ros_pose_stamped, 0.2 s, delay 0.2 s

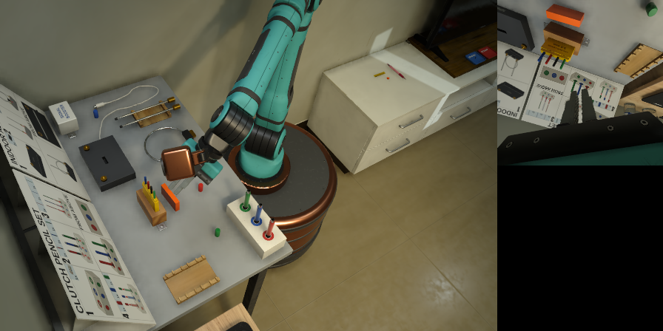R 558 288 200, 64 1 -77, -45 81 -37, 8. Camera 827 902 1152, -39 -49 -78, -86 49 12
pose: {position: {x: 0.5579, y: 0.2883, z: 0.2004}, orientation: {x: -0.287, y: 0.895, z: -0.101, w: 0.326}}
gripper: {position: 0.0076}

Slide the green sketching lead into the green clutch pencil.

pose: {position: {x: 0.5652, y: 0.2592, z: 0.1926}, orientation: {x: -0.129, y: 0.931, z: -0.045, w: 0.338}}
gripper: {position: 0.0088}
